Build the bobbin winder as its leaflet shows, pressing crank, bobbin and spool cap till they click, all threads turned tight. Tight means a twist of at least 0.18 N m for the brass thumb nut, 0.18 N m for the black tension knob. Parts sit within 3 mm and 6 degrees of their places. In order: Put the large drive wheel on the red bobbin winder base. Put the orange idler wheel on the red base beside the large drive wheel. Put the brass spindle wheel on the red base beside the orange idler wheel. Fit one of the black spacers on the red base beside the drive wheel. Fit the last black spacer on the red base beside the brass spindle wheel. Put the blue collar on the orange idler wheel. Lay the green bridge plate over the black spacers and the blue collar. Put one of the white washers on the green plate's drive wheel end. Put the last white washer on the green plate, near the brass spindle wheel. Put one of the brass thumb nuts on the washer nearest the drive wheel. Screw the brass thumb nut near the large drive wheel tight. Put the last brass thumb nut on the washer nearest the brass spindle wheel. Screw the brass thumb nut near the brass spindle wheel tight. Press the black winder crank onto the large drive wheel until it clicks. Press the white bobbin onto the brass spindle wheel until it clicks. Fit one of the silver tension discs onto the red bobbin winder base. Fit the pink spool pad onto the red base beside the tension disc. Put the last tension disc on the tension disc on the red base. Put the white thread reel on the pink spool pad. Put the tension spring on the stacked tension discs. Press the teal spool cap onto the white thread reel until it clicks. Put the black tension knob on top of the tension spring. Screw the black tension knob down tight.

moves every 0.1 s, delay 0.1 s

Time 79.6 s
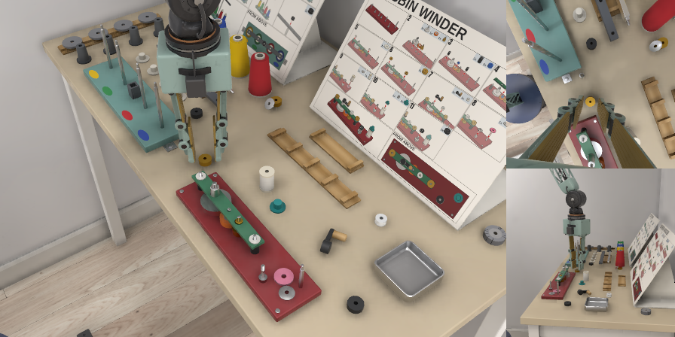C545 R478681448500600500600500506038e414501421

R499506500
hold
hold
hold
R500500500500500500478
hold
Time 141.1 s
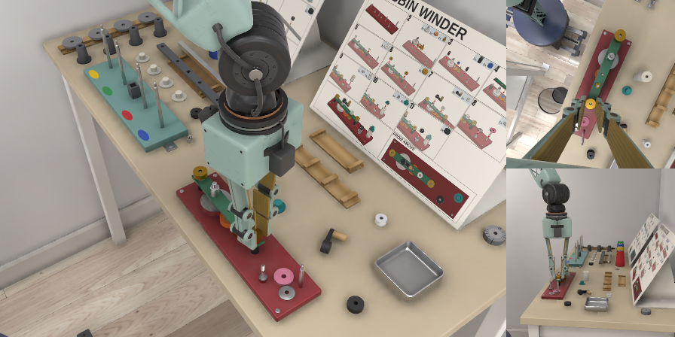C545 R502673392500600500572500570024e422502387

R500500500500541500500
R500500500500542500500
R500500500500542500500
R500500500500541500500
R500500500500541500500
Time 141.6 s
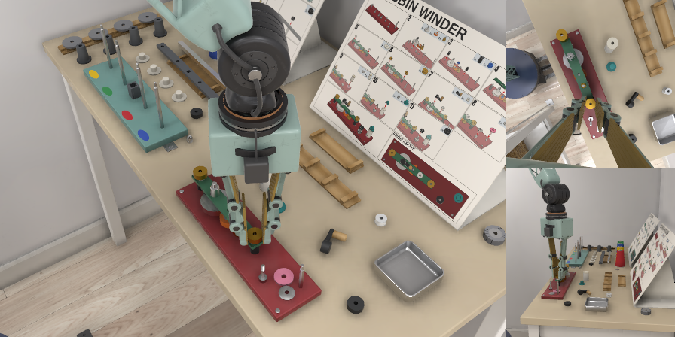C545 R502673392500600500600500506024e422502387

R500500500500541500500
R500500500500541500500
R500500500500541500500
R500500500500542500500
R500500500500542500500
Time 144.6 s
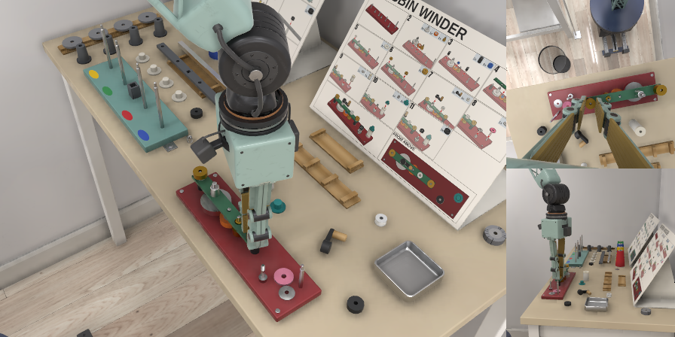C545 R502673391500600500475500597024e422502387

R500499500500500500510
hold
hold
hold
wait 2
R500500500500491500500
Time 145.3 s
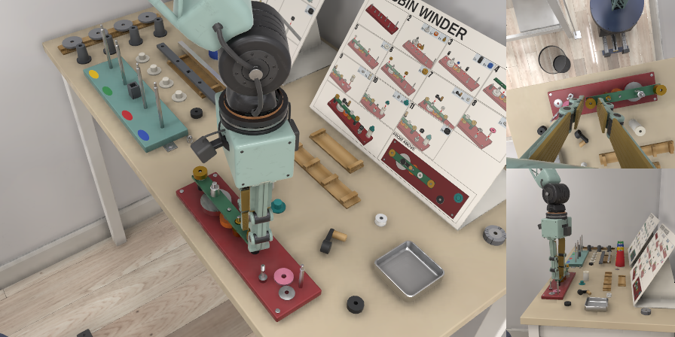C545 R502673391500600500475500597034e422502387

R500500500500474500500
R500500500500462500500
R500500500500458500500
R500500500500459500500
R500500500500458500500
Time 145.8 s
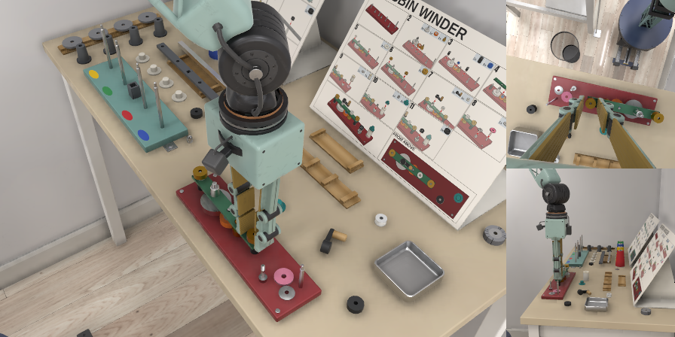C545 R502673391500600500432500573034e422502387

R500500500500459500500
R500500500500459500500
R500500500500458500500
R500500500500458500500
R500500500500459500500
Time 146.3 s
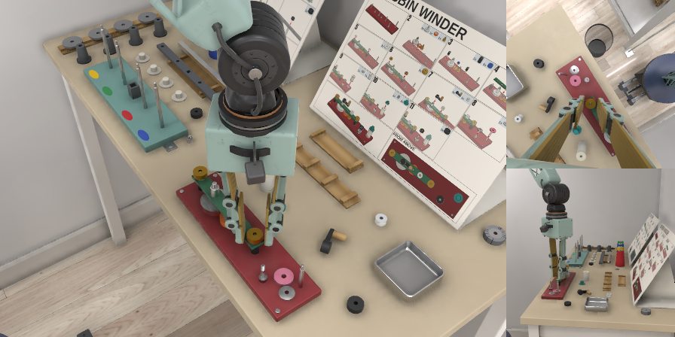C545 R502673392500600500400500504034e422502387

R500500500500459500500
R500500500500459500500
R500500500500459500500
R500500500500459500500
R500500500500459500500
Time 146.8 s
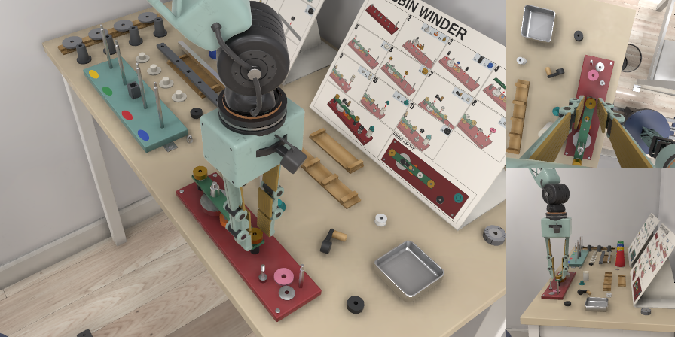C545 R502673392500600500426500432034e422501387

R500500500500458500500
R500500500500459500500
R500500500500459500500
R500500500500459500500
R500500500500459500500
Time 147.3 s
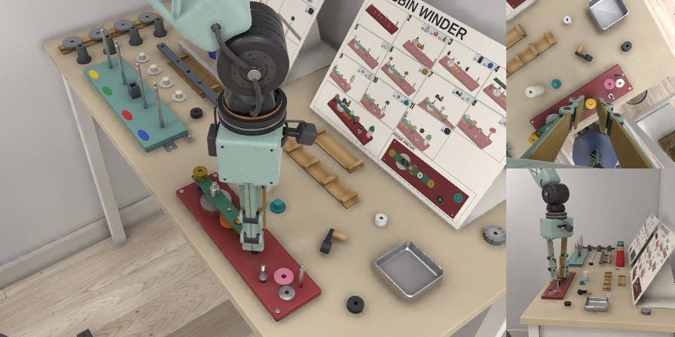C545 R502673392500600500495500400034e422501387

R500500500500459500500
R500500500500459500500
R500500500500458500500
R500500500500458500500
R500500500500459500500
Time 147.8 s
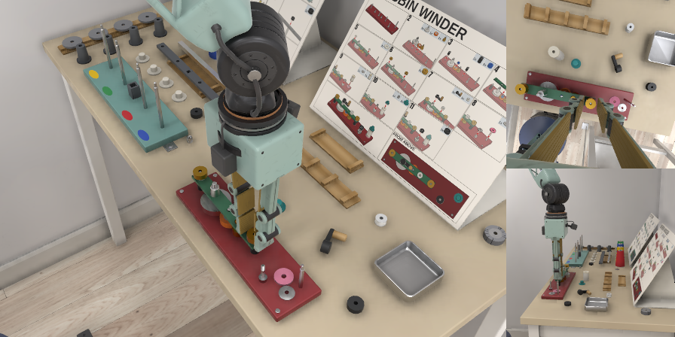C545 R502673392500600500567500426034e422502387

R500500500500459500500
R500500500500459500500
R500500500500459500500
R500500500500458500500
R500500500500458499500
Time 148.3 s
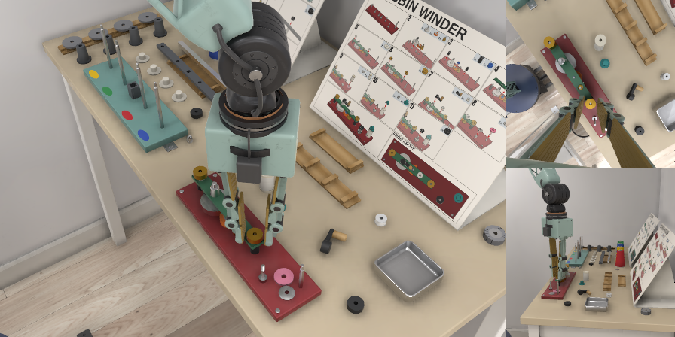C545 R502673392500600500600500495034e422502387

R500500500500459499500
R500500500500459500500
R500500500500459500500
R500500500500459500500
R500500500500468500500
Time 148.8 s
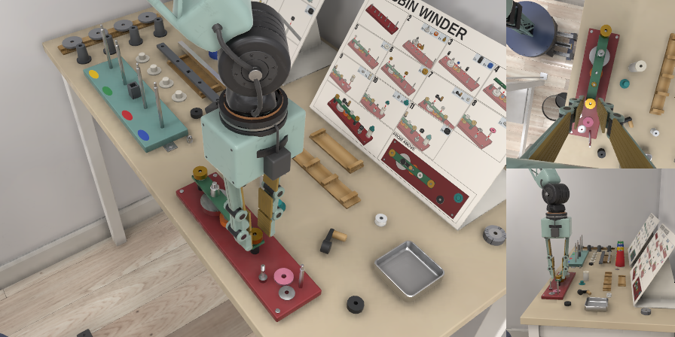C545 R502673392500600500574500567034e422502387

R500500500500484500500
R500500500
hold
R500500500500501500480
R500500500
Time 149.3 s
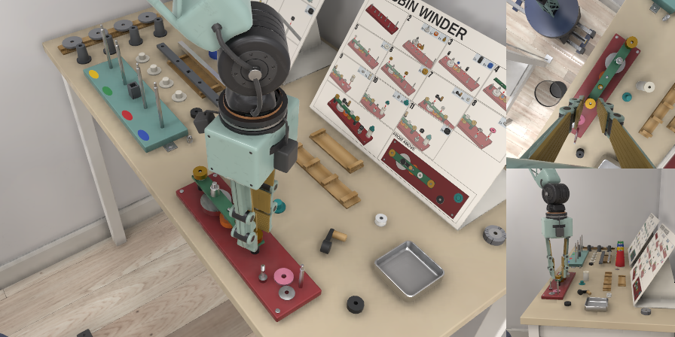C545 R502673392500600500551500586034e422502387

hold
hold
hold
hold
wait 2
R500500500500517500500
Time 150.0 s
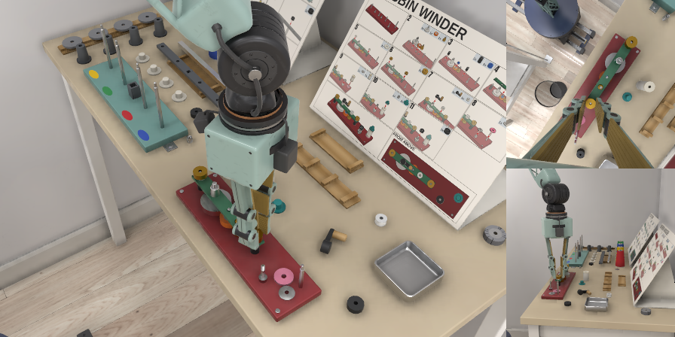C545 R502673391500600500552500586024e422502387

R500500500500534500500
R500500500500541500500
R500500500500541500500
R500500500500540500500
R500500500500540500500
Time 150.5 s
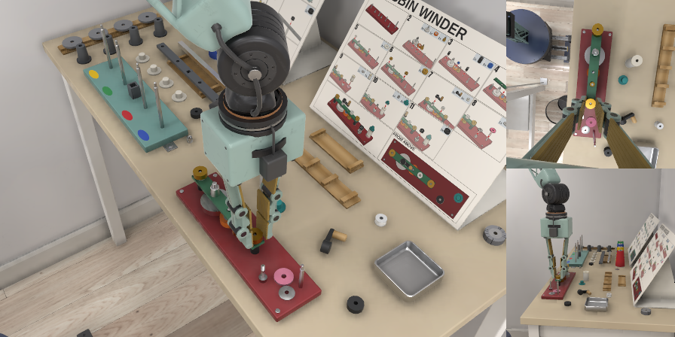C545 R502673392500600500589500545024e422502387

R500500500500541500500
R500500500500540500500
R500500500500540500500
R500500500500540500500
R500500500500540500500
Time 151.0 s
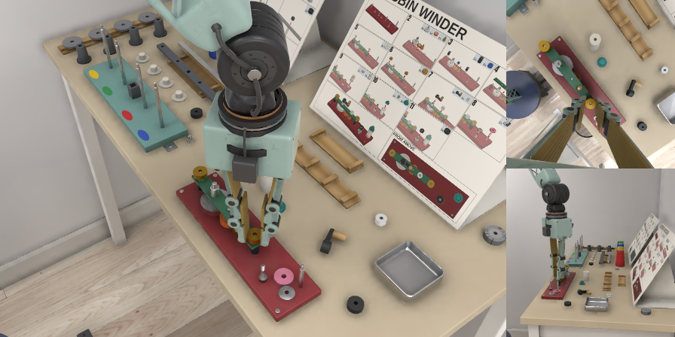C545 R502673392500600500596500471024e422502387

R500500500500540500500
R500500500500541500500
R500500500500541500500
R500500500500541500500
R500500500500540500500
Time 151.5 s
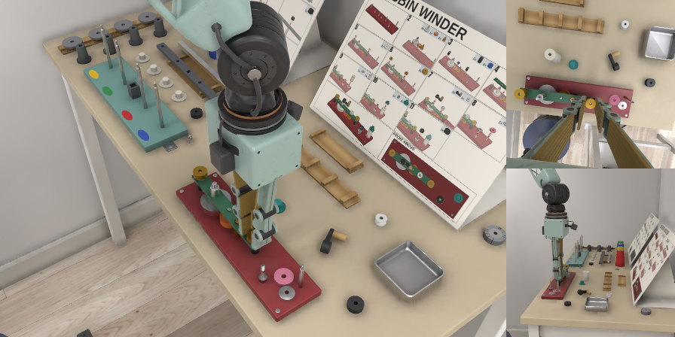C545 R502673392500600500555500417024e422502387

R500500500500540500500
R500500500500540500500
R500500500500540500500
R500500500500540500500
R500500500500541500500
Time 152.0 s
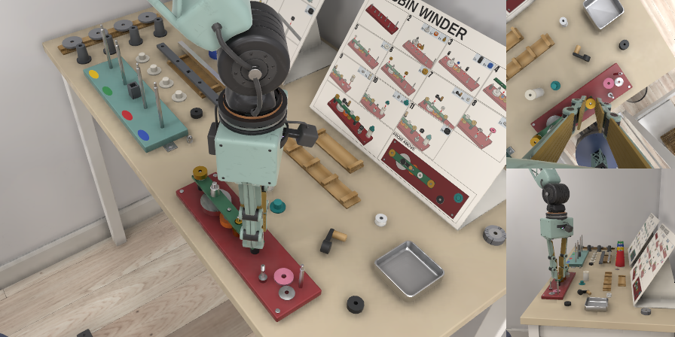C545 R502673391500600500476500403024e422502387

R500500500500541500500
R500500500500541500500
R500500500500540500500
R500500500500540500500
R500500500501540500500
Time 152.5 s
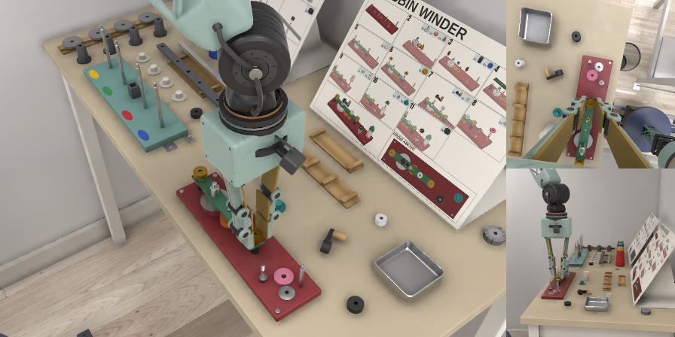C545 R502673391500600500415500447024e422502387

R500500500500541500500
R500500500500541500500
R500500501500541500500
R500500500501540500500
R500500500500539500500
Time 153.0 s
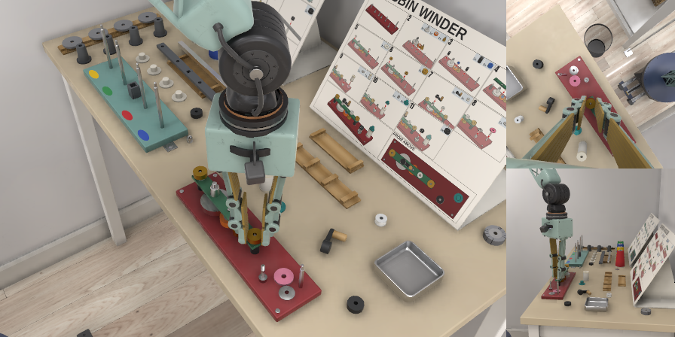C545 R502673391500600500402500520024e422502387

R500500500500528500500
hold
hold
R500500500500502500500
hold
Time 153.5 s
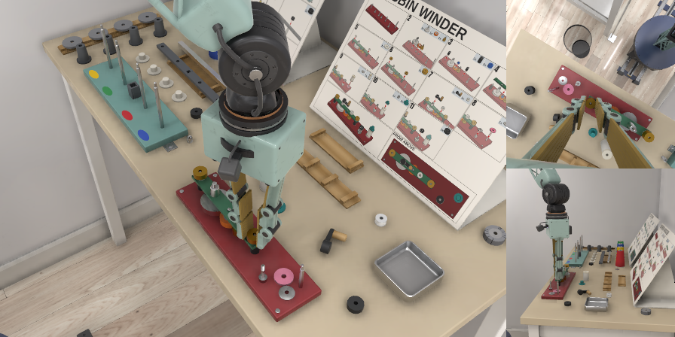C545 R502673392500600500417500555024e422502387

hold
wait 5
R500501500500501500510
hold
hold
hold
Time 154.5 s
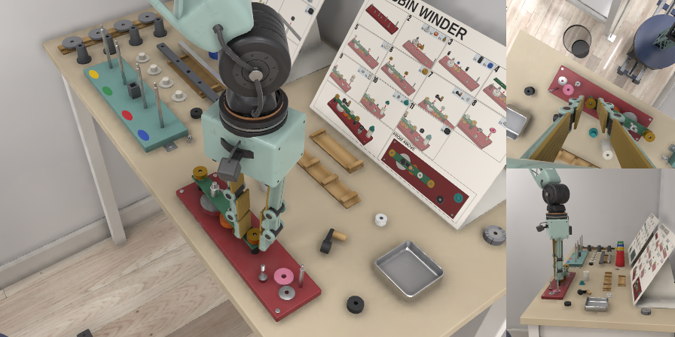C545 R502673391500600500417500556035e422502387

R501493500
R502476500
R503467501500496500500
R505477501501484502500
R507494501502474504530
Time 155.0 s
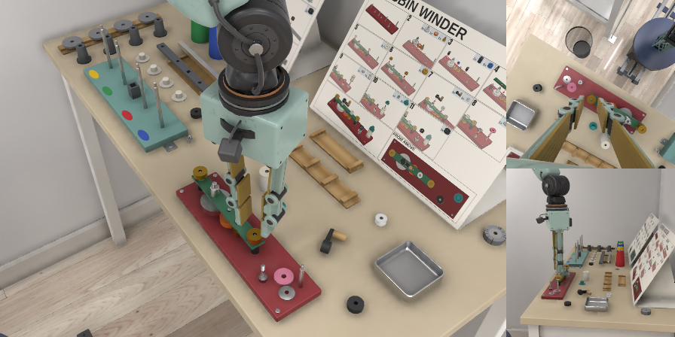C545 R502665392500600500416500555035e418498387

R507501500502469505500
R506500501502468505500
R507502502503469504500
R507503502504469504500
R507503501504469504500
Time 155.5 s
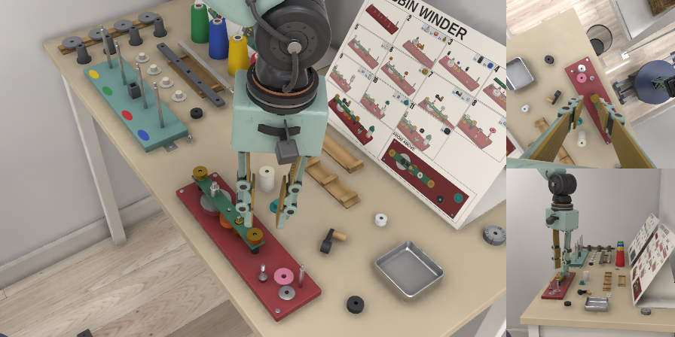C545 R506663392492600502400492503038e423502386

R508503501504469503500
R507502501505470503500
R507503501506470503500
R508504501507470503500
R508503502507470503500
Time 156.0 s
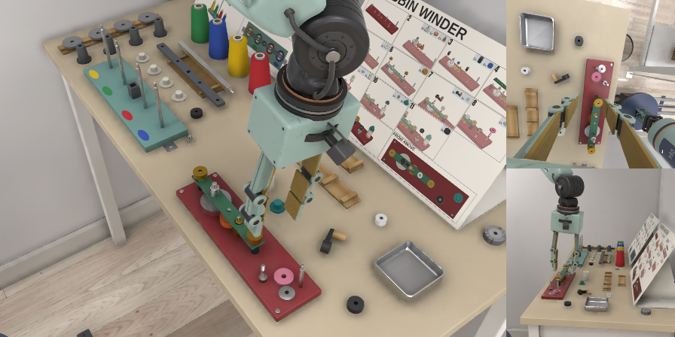C545 R510665393483598504419489442065e430509386

R508503502507470503500
R508502501508470503500
R507503501509470502500
R507503501509470502500
R507503501510470502500
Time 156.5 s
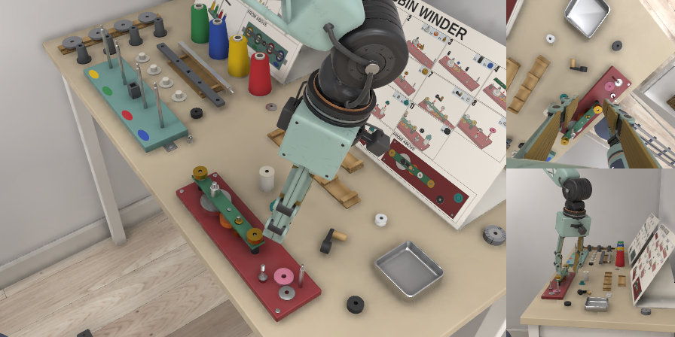C545 R514666394475597507464497407065e437516385

R508504501510471502500
R508503501511471502500
R508503502511471502500
R508503501512471501500
R507503501512471501500
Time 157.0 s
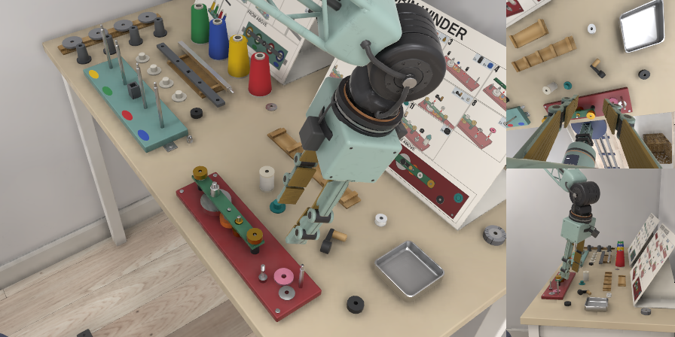C545 R519667394467594509519516403065e445525384

R507503501512471501500
R508504502513472501500
R508503502514472501500
R507503501514472500500
R507503502514473500500
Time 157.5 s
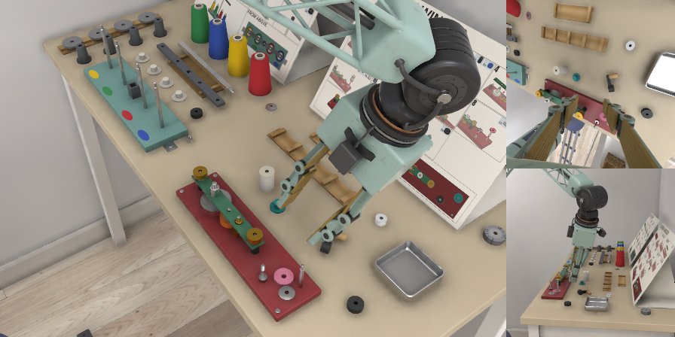C545 R523669395460591512565537433065e452535383

R507503502515473500500
R508504501515473500500
R507503501516473500500
R507503502516473500500
R507503501516473500500
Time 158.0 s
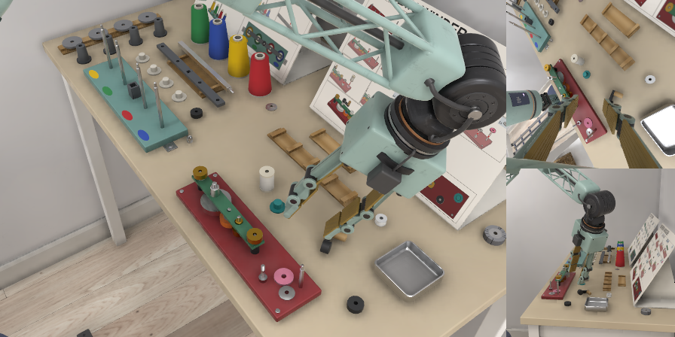C545 R527670396454587515586548486065e458545382

R507503502517474500500
R508503501518474500500
R508504501518475499500
R507503501518475499500
R507502501518475499500
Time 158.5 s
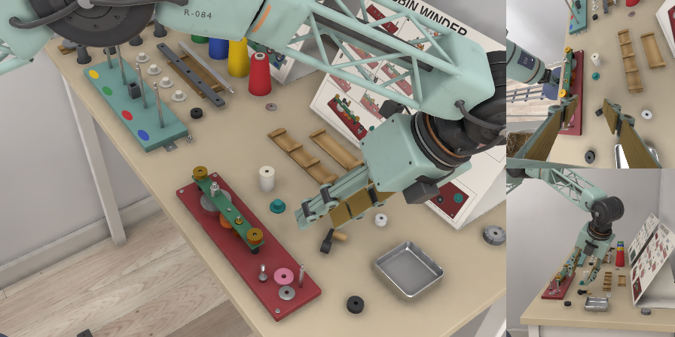C545 R531671396448583517582543538065e465558381

R507504502519475499500
R506504502519475499500
R506506501518478499500
R505509501515482499500
R504510500510488500500
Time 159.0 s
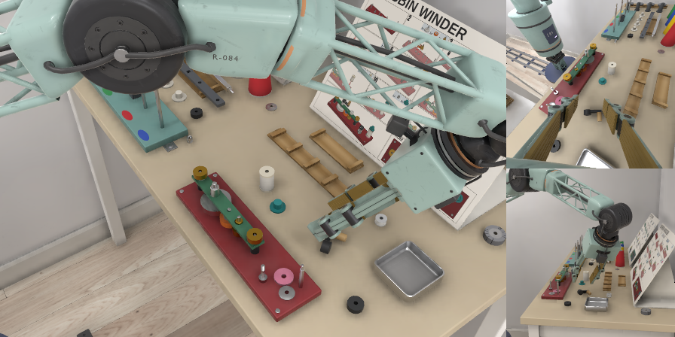C545 R535673397441579520551517584065e470572381

R502506500505494500500
hold
hold
hold
hold
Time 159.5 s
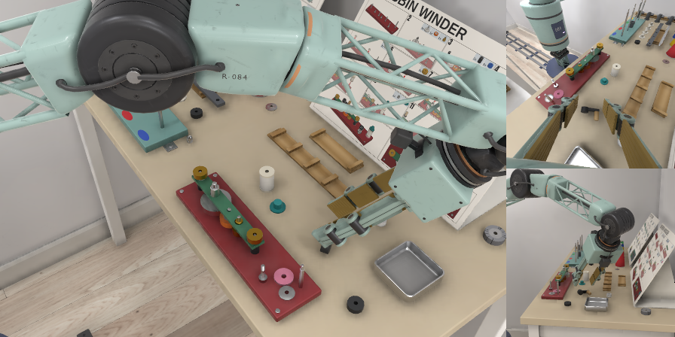C545 R536675397440577520544511589065e472578381

R500508500500501501500
R500516500
R500520500500501500500
R499515501
R500509500
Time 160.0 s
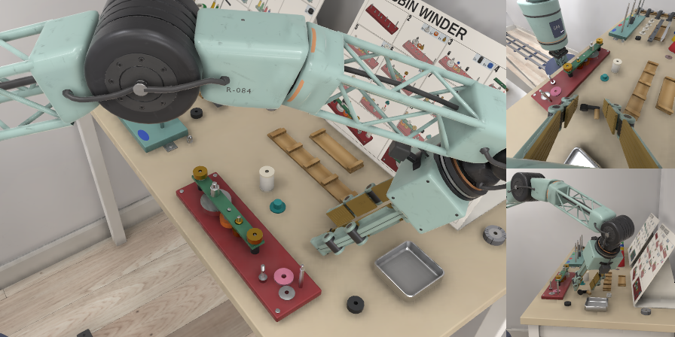C545 R535681397440577521545511589065e473582380

R501504500499500500478
R500500500
hold
hold
hold
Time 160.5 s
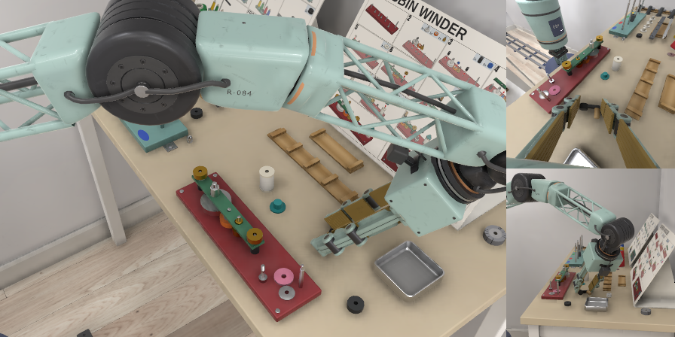C545 R535683397440577520545512589052e474583381

hold
R500499500500501500500
R496490502496504499500
R491482504491508499500
R486481507483513497500
R484489508478517496500
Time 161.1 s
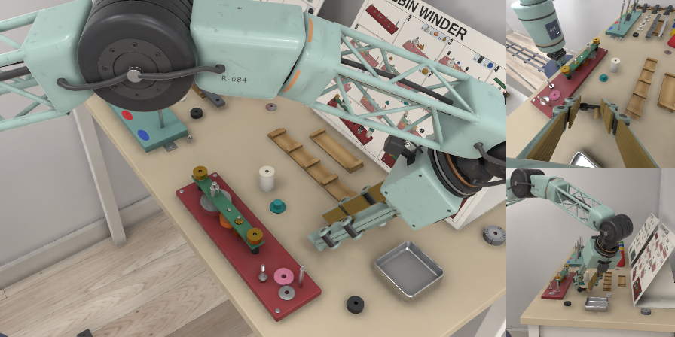C545 R533679398441578520551517585051e472576381

R481492510476518496500
R481493509475519496500
R481493509475519497500
R481493510475519497500
R481493510475519497500
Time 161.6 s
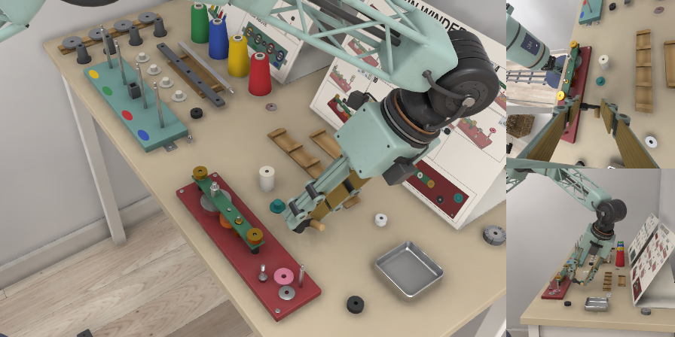C545 R523675403449586504576543548051e461550392

R480493510475519497500
R480494510476518498500
R480494510476519498500
R480494510476519498500
R480494510476519498500
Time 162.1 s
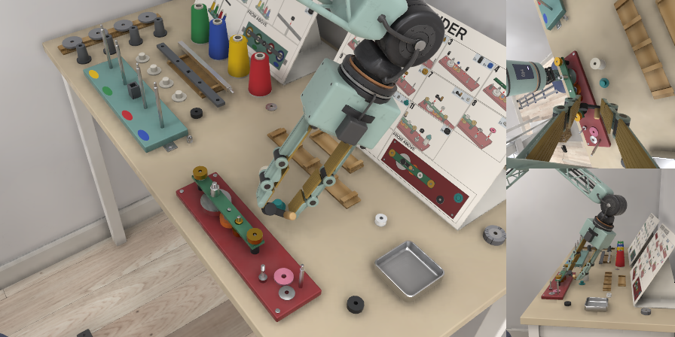C545 R513672408452586483588548496051e453540405

R480494510475519499500
R480494510475520499500
R481494510476520499500
R480494510476520499500
R480495510476520499500
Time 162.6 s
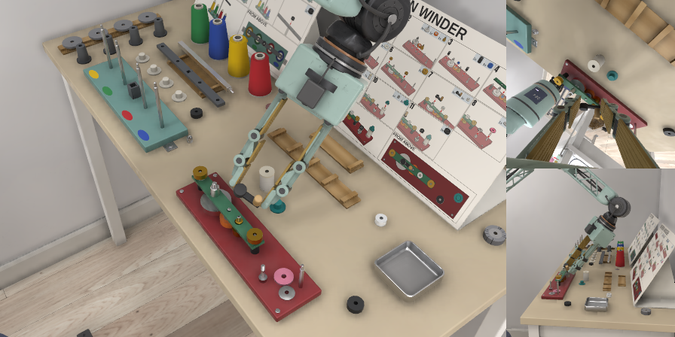C545 R502669413446577465578530446051e451541417

R480496510476519499500
R484500508481516500500
R488505506486512500500
R494506503492507501500
hold
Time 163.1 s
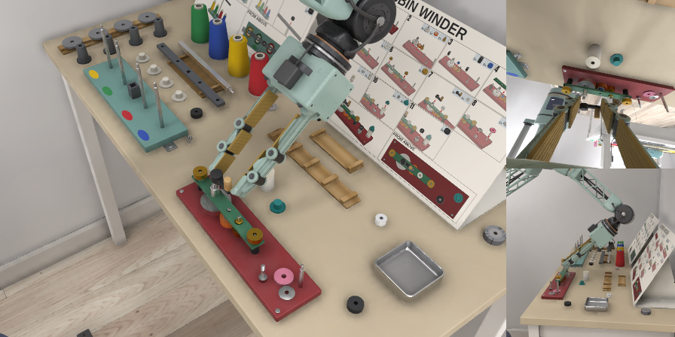C545 R493668418437565457557501418051e453547424

R500500500
hold
hold
R500502500
R500505500
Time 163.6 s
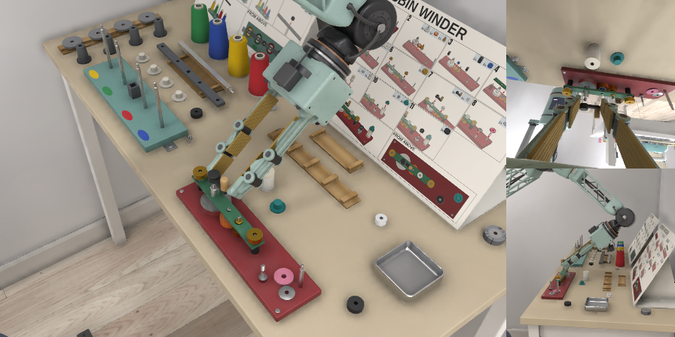C545 R492669418435563457555500417051e454549425

R500508500
R500509500
R500506500
hold
R500500500501500499500
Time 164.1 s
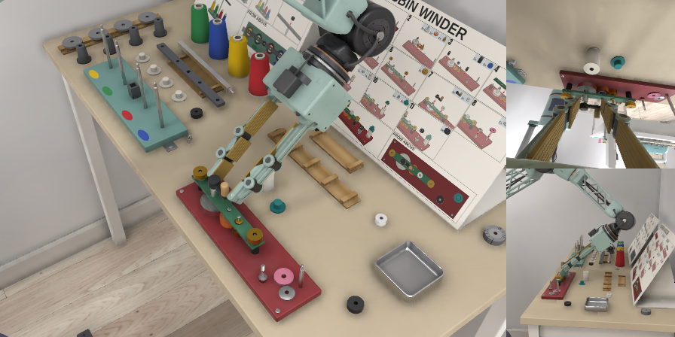C545 R492672418435562457556500417051e455552425

hold
hold
R500502500
R500504500
R500506500
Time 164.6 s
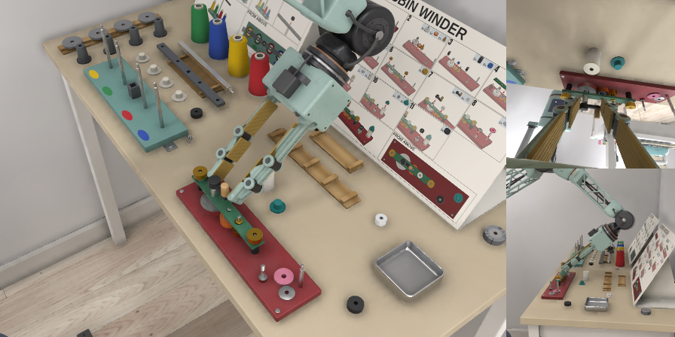C545 R492672418436563457556500417051e454551425

R500506500
R500509500
R500511500
R500511500
hold
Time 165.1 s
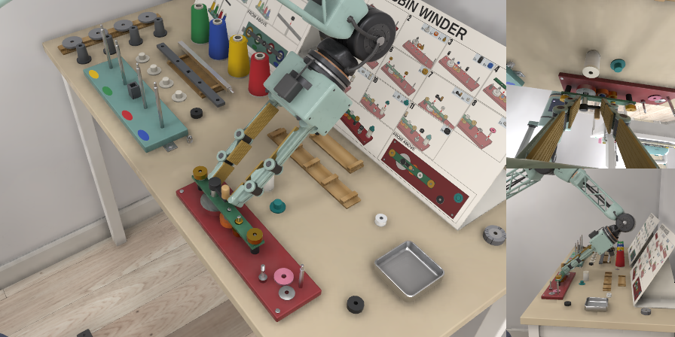C545 R492674418434562457555500417052e456554425

hold
R499507500501500498500
R499506500
R499502501
R499498501
